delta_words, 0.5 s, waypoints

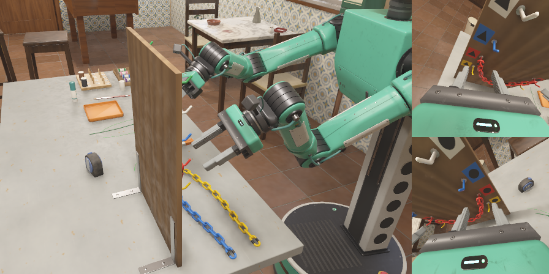R -103 426 888, -67 52 -54, -38 38 84, 55. L 9 426 648, -82 54 -20, -41 -30 86, 55. Base. Camera 713, 2 51 86, 100 -4 0

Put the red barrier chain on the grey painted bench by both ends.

R left 36 down 27 near 32 tipaway 0 L left 46 down 27 near 14 tipaway 0
